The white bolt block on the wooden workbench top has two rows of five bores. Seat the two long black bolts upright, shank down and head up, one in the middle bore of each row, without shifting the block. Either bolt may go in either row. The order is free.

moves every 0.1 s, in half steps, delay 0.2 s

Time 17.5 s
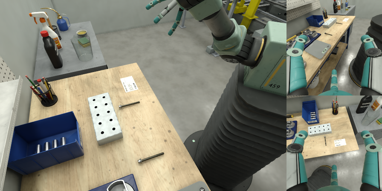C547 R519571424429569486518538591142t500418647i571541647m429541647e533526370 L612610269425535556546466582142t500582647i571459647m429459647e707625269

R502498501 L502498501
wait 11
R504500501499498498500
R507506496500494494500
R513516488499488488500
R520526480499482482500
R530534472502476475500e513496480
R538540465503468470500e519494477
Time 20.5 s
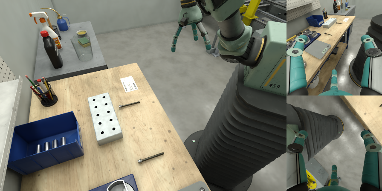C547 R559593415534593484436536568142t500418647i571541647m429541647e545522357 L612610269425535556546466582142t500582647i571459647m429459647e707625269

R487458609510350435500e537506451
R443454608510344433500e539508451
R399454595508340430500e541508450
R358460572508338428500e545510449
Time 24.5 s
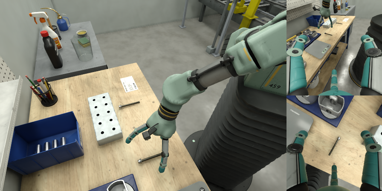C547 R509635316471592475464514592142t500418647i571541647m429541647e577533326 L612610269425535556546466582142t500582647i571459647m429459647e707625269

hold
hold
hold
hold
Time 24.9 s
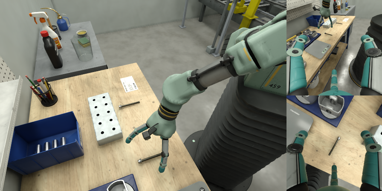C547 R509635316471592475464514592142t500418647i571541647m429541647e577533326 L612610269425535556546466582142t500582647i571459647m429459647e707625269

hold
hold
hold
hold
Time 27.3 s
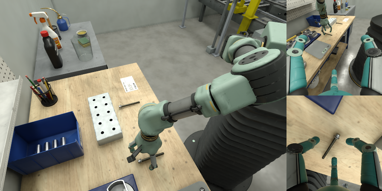C547 R505658320494600498466500594073t500450647i536521647m464521647e563556317 L612610269425535556546466582142t500582647i571459647m429459647e707625269

Rt500512500i495497500m505497500
Rt500513499i495497499m505497499
Rt500504499
Rt500509497i485492494m515492494
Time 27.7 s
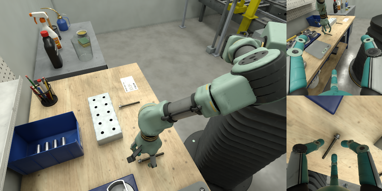C547 R505658320494600498466500594045t500465647i524514647m476514647e563556318 L612610269425535556546466582142t500582647i571459647m429459647e707625269

Rt500504500i499499500m501499500
Rt500503501
Rt500502502
Rt500507498i492495497m508495497
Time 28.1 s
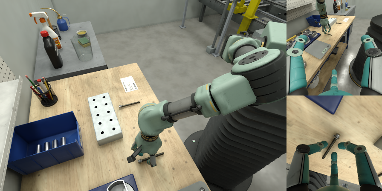C547 R505658320494600498466500594028t500473646i517510645m483510645e563556318 L612610269425535556546466582142t500582647i571459647m429459647e707625269

Rt500502500i501501501m499501501
Ri502501501m498501501
hold
hold
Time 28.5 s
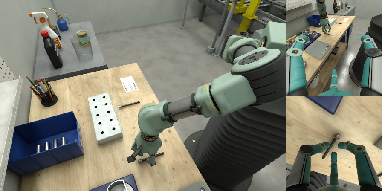C547 R505658320494600498466500594026t500477646i517510645m483510645e563556318 L612610269425535556546466582142t500582647i571459647m429459647e707625269

Ri501501500m499501500
hold
hold
hold
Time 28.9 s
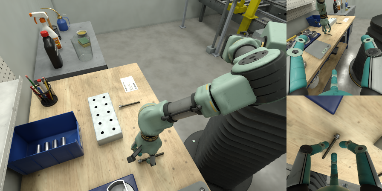C547 R505658320494600498466500594033t500476647i521512647m479512647e563556318 L612610269425535556546466582142t500582647i571459647m429459647e707625269

hold
hold
R501516502
R501532502502500499500e496538486
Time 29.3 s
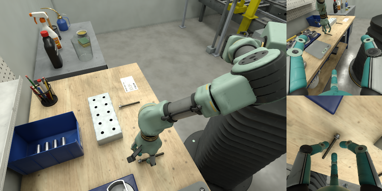C547 R505658320494600498466500594033t500476647i521512647m479512647e563556318 L612610269425535556546466582142t500582647i571459647m429459647e707625269

R501538504e496546485
R501532502e504546482
R501520502
hold
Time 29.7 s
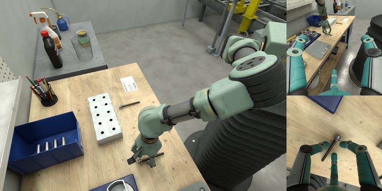C547 R505663320495600499466499594034t500475647i521512647m479512647e563561316 L612610269425535556546466582142t500582647i571459647m429459647e707625269

hold
Rt500504500i496498500m503498501
R501502502t500505500
Rt500505500i495497500m503498501
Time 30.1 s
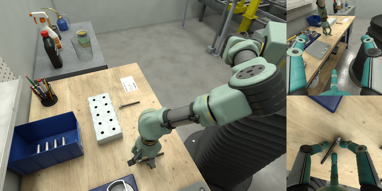C547 R505664320495600499466499594033t500476647i521512647m479512646e563563315 L612610269425535556546466582142t500582647i571459647m429459647e707625269

Rt500505500i495497500m504497500
Rt500505500i495497500m504497500
Rt500505500i495497500m504497500
Rt500505500i495497500m504498500
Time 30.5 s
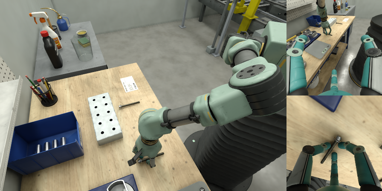C547 R505664320495600499466499594022t500482647i516509647m482511647e563563315 L612610269425535556546466582142t500582647i571459647m429459647e707625269

Rt500505500i495497500m504498500
Rt500500499i495496499m504498500
Rt500499500i498498499m504497500
Rm504497500
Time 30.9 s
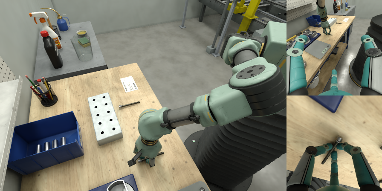C547 R505664319495600499466499594014t500486647i512508648m486509647e563562315 L612610269425535556546466582142t500582647i571459647m429459647e707625269

Ri500499499m504497500
Rm504497500
Rm505497500
Rm505497500
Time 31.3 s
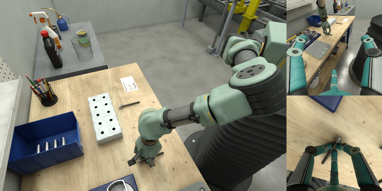C547 R505664320495600499466499594011t500484647i511507647m489507647e563562315 L612610269425535556546466582142t500582647i571459647m429459647e707625269

Rt500502499i499499499m501499499
Rt500508497i493495497m506496496
Rt500513494i487492493m511492492
R499500502t500515492i485490490m515489489
